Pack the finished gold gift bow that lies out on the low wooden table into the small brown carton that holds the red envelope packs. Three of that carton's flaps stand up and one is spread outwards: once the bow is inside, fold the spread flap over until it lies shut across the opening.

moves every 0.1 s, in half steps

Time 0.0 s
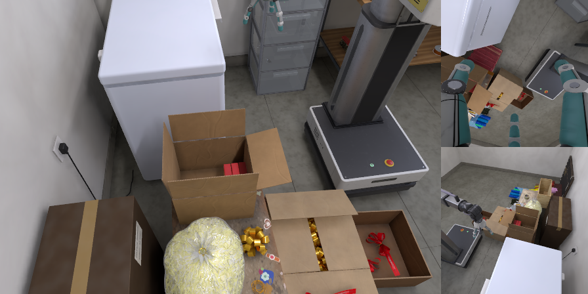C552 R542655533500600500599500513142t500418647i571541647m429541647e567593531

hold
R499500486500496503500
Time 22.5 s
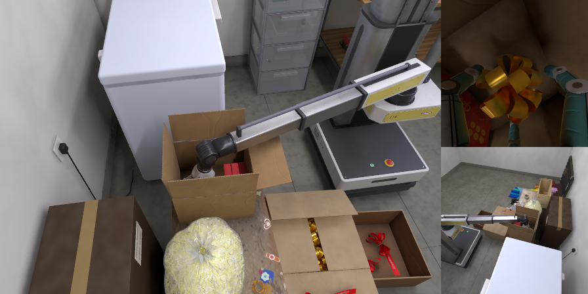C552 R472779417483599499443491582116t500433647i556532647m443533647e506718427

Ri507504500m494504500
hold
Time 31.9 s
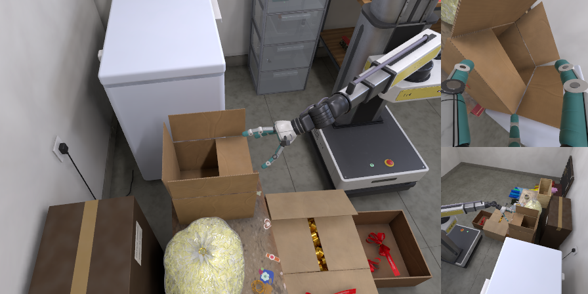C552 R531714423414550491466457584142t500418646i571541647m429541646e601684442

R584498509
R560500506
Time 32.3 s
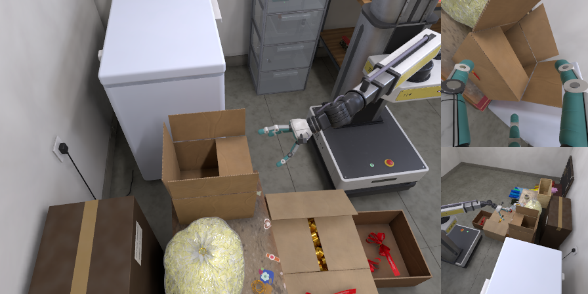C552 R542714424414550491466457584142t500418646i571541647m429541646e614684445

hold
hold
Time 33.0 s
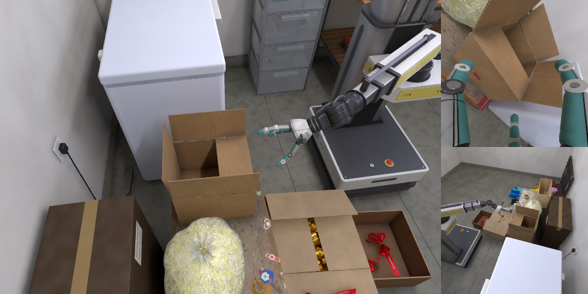C552 R542714424414550491466457584142t500418646i571541647m429541646e614684445

done
